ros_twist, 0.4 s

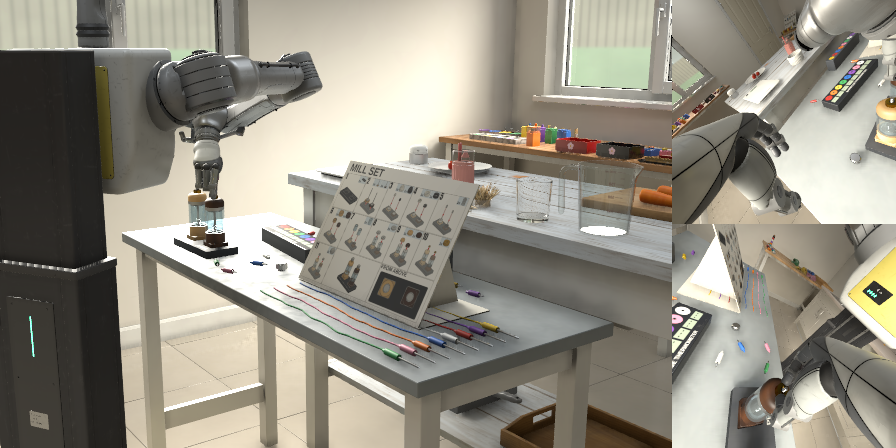R 477 1 147, 0 0 -100, -89 -45 0, 6, tips 17 35 122, 19 67 124, 7 47 75, -11 44 67. L 702 235 221, -3 -1 -100, -53 85 0, 61, tips 12 -12 134, 25 -89 135, 7 -89 135, -11 -44 71. Base. Camera -1281 -1116 529, 89 39 -22, 40 -92 0

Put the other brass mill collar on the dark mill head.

right_twist: {linear: {x: 0.000, y: 0.000, z: 0.000}, angular: {x: 0.00, y: 0.00, z: 0.00}}
right_gripper: {position: 0.013}
right_thumb: {thumb_x: -0.003, thumb_y: -0.018, thumb_z: 0.000}
right_index: {index_x: -0.003, index_y: 0.020, index_z: 0.000}
right_middle: {middle_x: 0.000, middle_y: 0.000, middle_z: 0.000}
right_ring: {ring_x: 0.000, ring_y: 0.000, ring_z: 0.000}
left_twist: {linear: {x: 0.000, y: 0.000, z: 0.000}, angular: {x: 0.00, y: 0.00, z: 0.00}}
left_gripper: {position: 0.061}
left_thumb: {thumb_x: 0.000, thumb_y: 0.000, thumb_z: 0.000}
left_index: {index_x: 0.000, index_y: 0.000, index_z: 0.000}
left_middle: {middle_x: 0.000, middle_y: 0.000, middle_z: 0.000}
left_ring: {ring_x: 0.000, ring_y: 0.000, ring_z: 0.000}
cmd_vel: {linear: {x: 0.000, y: 0.000}, angular: {z: 0.000}}
